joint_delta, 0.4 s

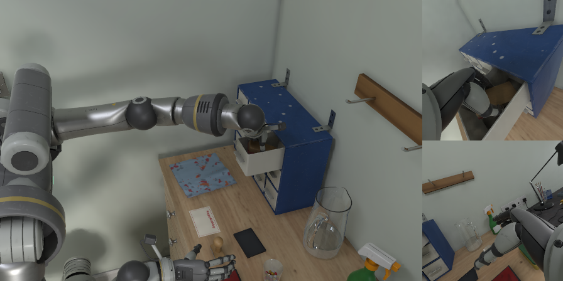R joints 10 21 10 143 9 -51 84, 569 -251 1012, 79 52 -33, 60 -76 23, 81, tips 13 -10 103, 18 89 104, 3 90 105, -11 90 102, -24 88 86. L joints 118 -6 -87 32 52 -95 107, 822 32 1072, 21 -9 -97, -38 -93 0, 25, tips 11 -14 104, 12 -65 105, 5 -38 53, -9 -36 47, -18 -35 43. Torso joints 187. Camera 373 -795 1792, 25 76 -60, 95 -31 1

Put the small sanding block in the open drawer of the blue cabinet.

R500500500500500501500500 L469501497503484520517485t502476494i503522494m500500500r500501500l500500500
